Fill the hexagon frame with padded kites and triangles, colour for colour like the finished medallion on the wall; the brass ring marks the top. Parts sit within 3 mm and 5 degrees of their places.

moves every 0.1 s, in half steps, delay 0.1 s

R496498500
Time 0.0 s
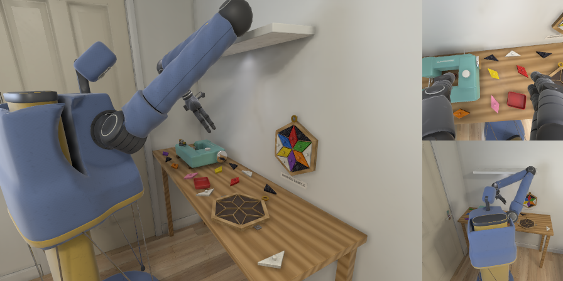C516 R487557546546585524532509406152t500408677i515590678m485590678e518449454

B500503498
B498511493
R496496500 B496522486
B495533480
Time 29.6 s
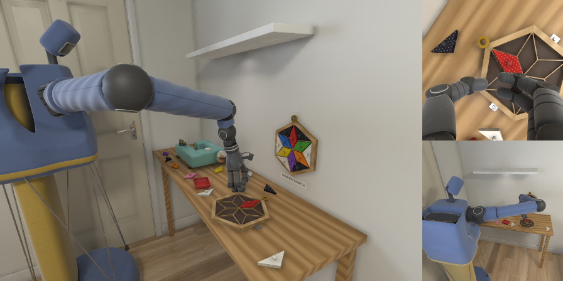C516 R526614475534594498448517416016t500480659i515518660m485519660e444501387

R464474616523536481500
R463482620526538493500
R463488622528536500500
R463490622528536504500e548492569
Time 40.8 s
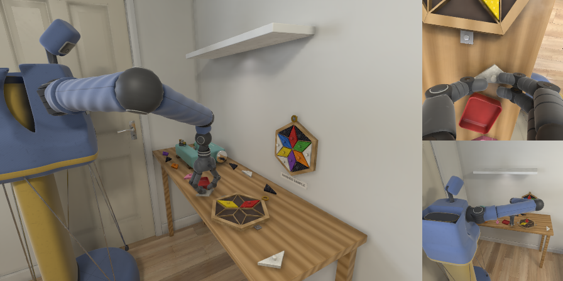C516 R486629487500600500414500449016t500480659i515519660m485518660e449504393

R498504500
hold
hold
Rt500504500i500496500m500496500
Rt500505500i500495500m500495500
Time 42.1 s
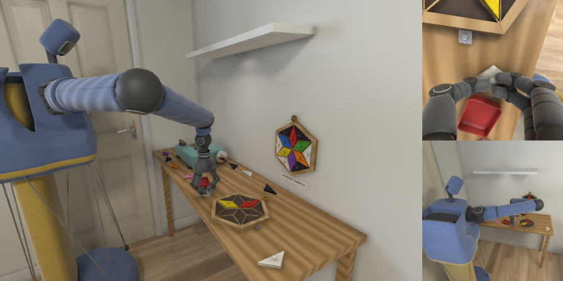C516 R486630487500600500414500449003t500485658i515513660m485509659e450504393

R498480500t500503499i500496499
R502464496
R511448491500502496500
R531436478501506490500m500499500
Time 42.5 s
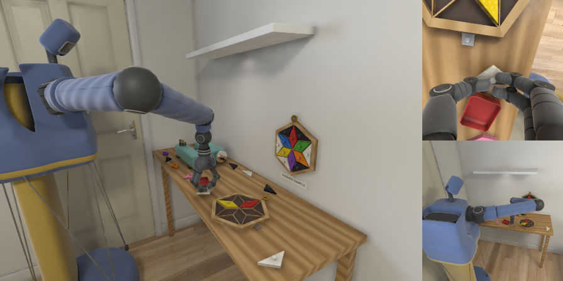C516 R488622485502600500413502450003t500486659i515513661m485509659e448503391

R552438461501508486500
R577456444501510488500
R590482435498512496500e487496485
R585514441498510506500
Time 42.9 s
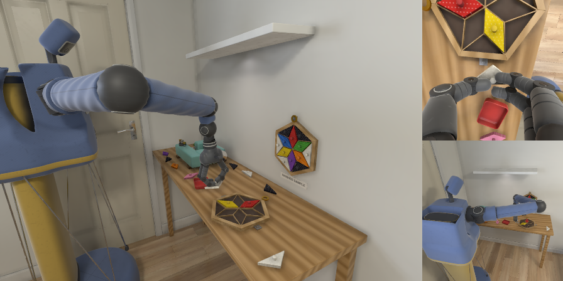C516 R502615475508600500411507456002t500486659i515513661m485508659e442502385

R567534456499508514500
R537542474499504512500
R515536487500502504500
R502520496
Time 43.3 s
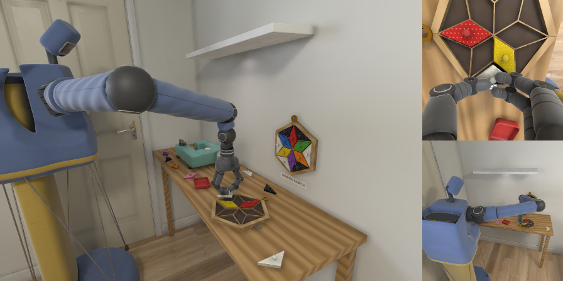C516 R512624468500600500409500459002t500486659i515513661m485508659e446503389

hold
hold
hold
R496500504498502502500
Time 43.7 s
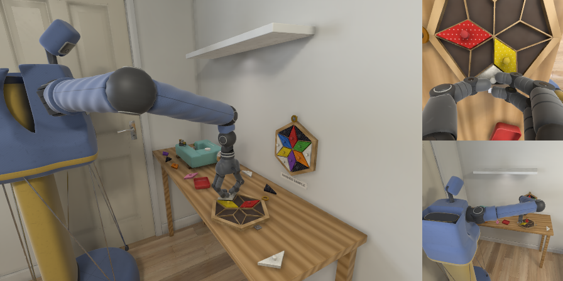C516 R512624468500600500409500459002t500486659i515513661m485508659e446503389

R496504506496502506500
R496508506
R496508506i500495498
R496506502
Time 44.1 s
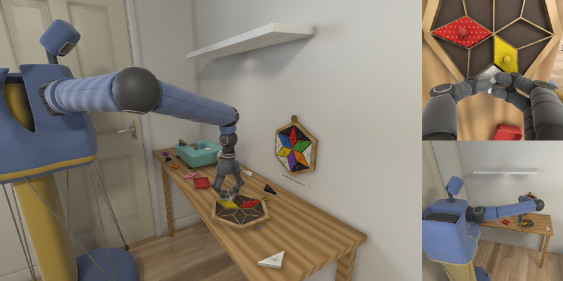C516 R512626469498600498408497460002t500486659i515513661m485508659e448503392

R496504500
R498504500
R498504502
hold
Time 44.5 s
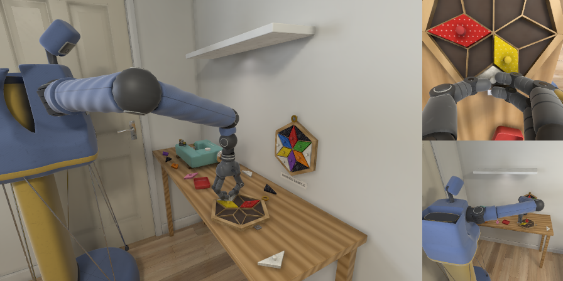C516 R512628469498600498408497460002t500486659i515513661m485508659e449504392

hold
R496496500t500502499i500496498
R496494500t500501500i500499500
Rt500499500i500501500m500501500
Rt500498500i500502500m500503500
Rt500496500i500504500m500504500
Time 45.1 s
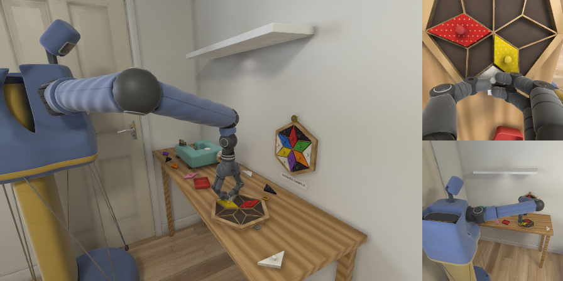C516 R512628469498600498408497460004t500485659i515514661m485509659e448504392

Rt500495500i500505500m500505500
Rm500507501
R498496502i500502499m500506501
R498492506
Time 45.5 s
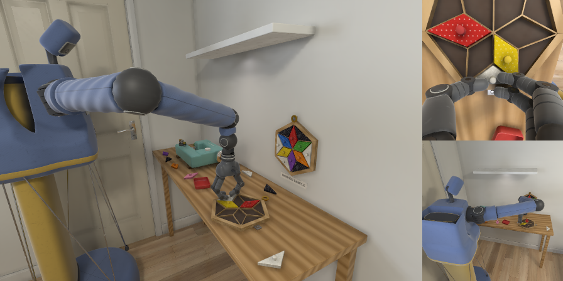C516 R512628469498600498408497460015t500480659i515519661m485516660e448504392

R495484514m500502500
R490470530500502498500e507488510
R485458549500504496500m500501500e509482513
R480448575503506488500e511484517
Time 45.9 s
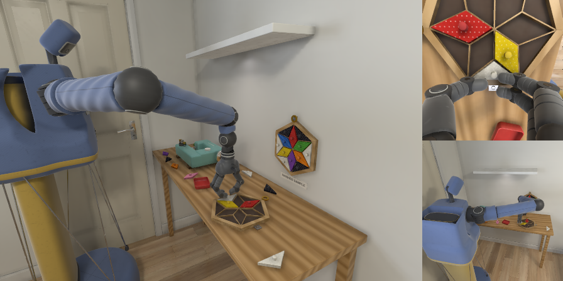C516 R511624473499600499408498461016t500479659i515519660m485518660e450501394

R475446595503506480500e513486519
R474446609505506474500e517486525
R472452617507508472500e522486533
R471454621509508472500e526486539
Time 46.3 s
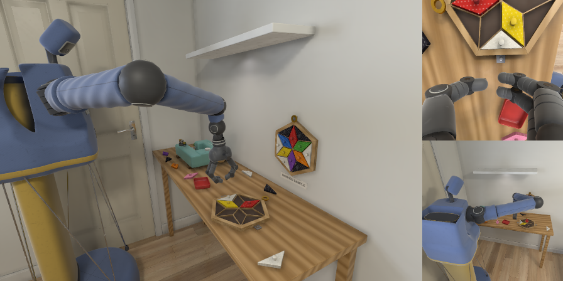C516 R506612496516599502407516466016t500479659i515519660m485519660e453498399

R471458623511508475500e531486550
R471462625513506477500e535486560
R471462627513506481500e538486568
R471464629515506485500e540486578
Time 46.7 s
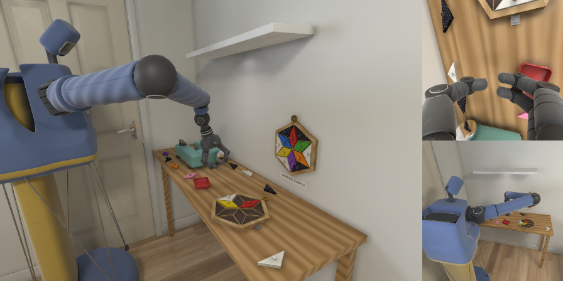C516 R502605519532595507410532472016t500479659i515519660m485519660e461493413

R473466631515506491500e540486584
R475468631514506495500e537484588
R475470631514506501500e535486594
R473474633514506503500e533490600
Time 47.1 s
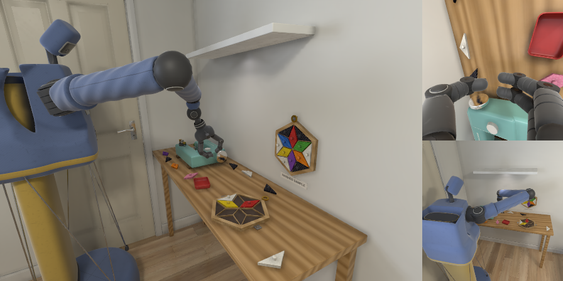C516 R497599546538591515411540480016t500479659i515519660m485519660e470489433

R473476633512504505500e529492602
R473478633512504505500e524494603
R475480635512504505500e520496603
R473484635512504505500e517498603
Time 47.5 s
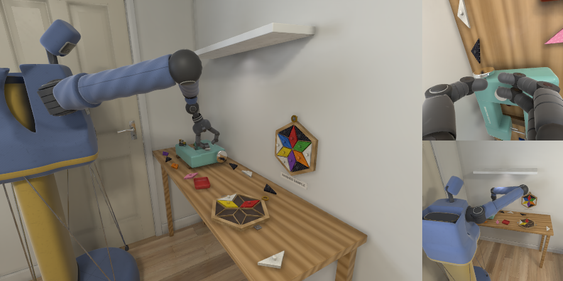C516 R492594575535591521409538487016t500479659i515519660m485519660e475486457

R473486635512506505500
R473488635512506505500
R471492635510504505500
R469496635510504505500e500510608
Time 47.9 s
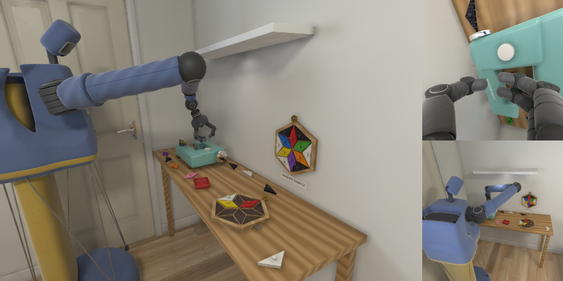C516 R486592603532591527407535494016t500479659i515519660m485519660e477487481

R469498633510504505500
R467500634510504505500
R467506632510506507500
R467512632505506510500e482528611
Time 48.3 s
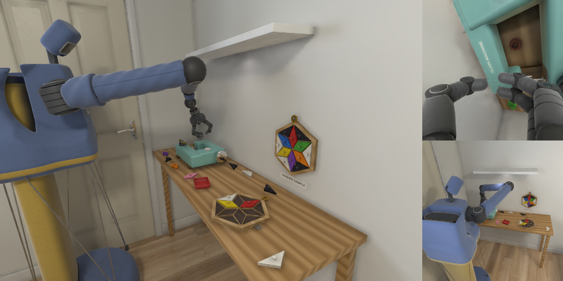C516 R480593632529590531405531499016t500479659i515519660m485519660e475490505

R467518630501504514500e473524621
R465522630497502518500
R465528626495504520500
R467534620491504522500
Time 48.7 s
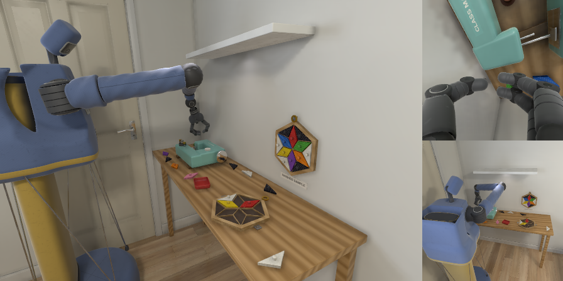C516 R472598662518594528402518502016t500479659i515519660m485519660e468496532

R468540610489504521500
R471540597489502521500
R474544581487502519500
R478546571487502515500
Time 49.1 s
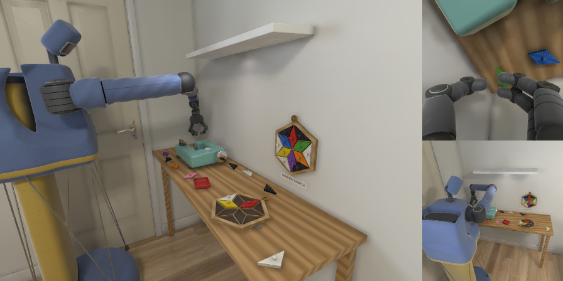C516 R467607681504598520400503503016t500479659i515519660m485519660e454504559

R476554565489502511500
R479556557491502510500
R484552541
R493540526
